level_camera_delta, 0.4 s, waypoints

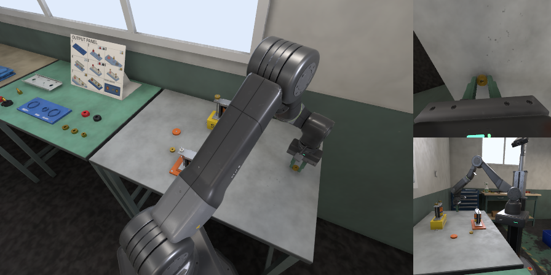R 366 679 472, 0 100 0, -78 0 62, 24. Base. Head -27 47. Camera 1508, 0 73 68, 100 0 0

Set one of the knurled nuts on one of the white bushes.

R363431487500445500476 B500500500 E501500
